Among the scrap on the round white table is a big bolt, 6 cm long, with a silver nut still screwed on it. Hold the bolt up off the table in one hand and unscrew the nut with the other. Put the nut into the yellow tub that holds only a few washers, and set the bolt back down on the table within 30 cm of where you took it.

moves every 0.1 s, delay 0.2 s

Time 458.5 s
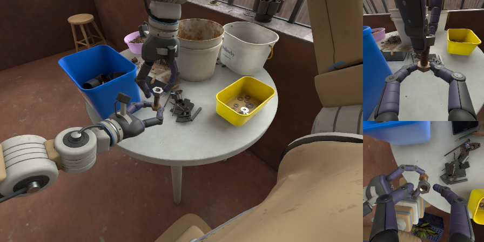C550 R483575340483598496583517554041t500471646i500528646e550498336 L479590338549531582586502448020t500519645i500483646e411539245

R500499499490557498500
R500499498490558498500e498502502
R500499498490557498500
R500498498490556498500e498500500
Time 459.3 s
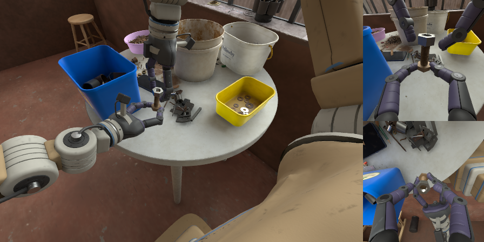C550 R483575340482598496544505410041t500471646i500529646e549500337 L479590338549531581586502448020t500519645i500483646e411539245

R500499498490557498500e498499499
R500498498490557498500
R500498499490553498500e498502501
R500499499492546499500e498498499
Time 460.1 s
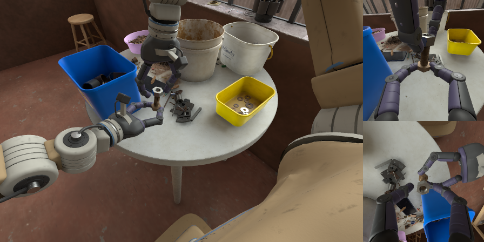C550 R483575340482598497416483448041t500471646i500529646e549500337 L479590338549531582586502448020t500519645i500483646e411539245

hold
hold
Rt500512500i500489500
Ri500488500
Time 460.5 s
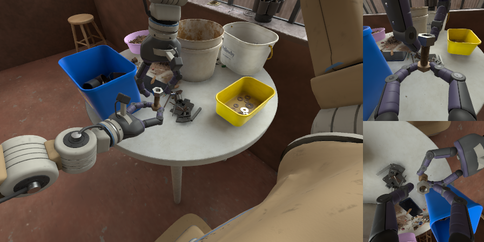C550 R483575340482598497411483457041t500471646i500529646e549501338 L479590338549531582586502448020t500519645i500483646e411540245

Rt500511500i500488500
Rt500503499i500495499
Rt500507497i500489496
Rt500512495i500482492
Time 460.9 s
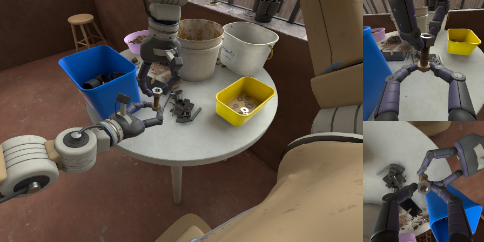C550 R483575340482598497411483457024t500480647i500520647e549501338 L479590338549531582586502448020t500519645i500483646e411540245

R500498498501496500500t500513495i500482493
R500498498502489500500t500514495i500481493
R500498498504476500500
R500498499507461501500e498495496
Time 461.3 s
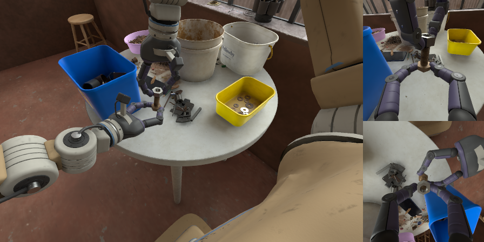C550 R483575340482598497413483454022t500481646i500519646e549501337 L479590338549531582586502448020t500519645i500483646e411539245

R501498499509451502500
R501498498510446502500
R500498498511442502500e498493495
R500498498511442502500
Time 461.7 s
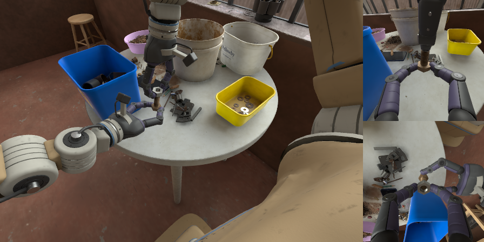C550 R483575340482598497452488413021t500481646i500519646e549499336 L479590338549531582586502448020t500519645i500483646e411539245

R500498498511442502500
R501498499511443501500
R501498499511443501500
R500498499510442502500
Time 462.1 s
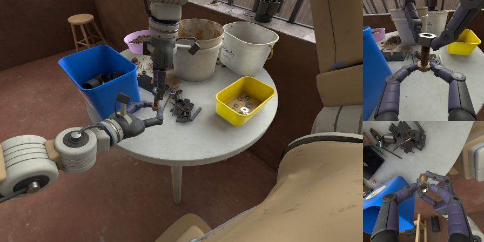C550 R483575340482598497532503405021t500481646i500519646e550496334 L479590338549531582586502448020t500519645i500483646e411539245

R500498498510442502500e499503503
R500498498511443502500
R500498499511443502500
R500498499511442502500e498502501
